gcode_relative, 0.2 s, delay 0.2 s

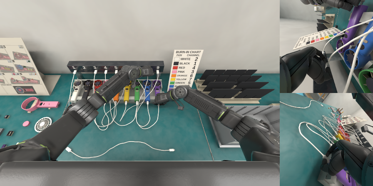R 471 -120 47, 16 5 -99, 0 100 5, 3, tips 16 28 91, 15 48 91, 6 38 53, -9 36 47, -18 35 43. L 653 -54 143, 68 -6 -73, -3 99 -11, 5, tips 14 -25 91, 16 -49 92, 6 -37 53, -8 -36 47, -19 -35 43. Base. Head 0 56. Camera 126 -1 695, 56 0 -83, 0 -100 0

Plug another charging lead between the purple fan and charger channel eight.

T1 G91 G1 X0.0 Y0.0 Z-0.4 A-1.9 B0.3 C4.0 S0.0
T2 G91 G1 X2.8 Y-0.3 Z0.1 A1.5 B-0.7 C0.0 S0.0
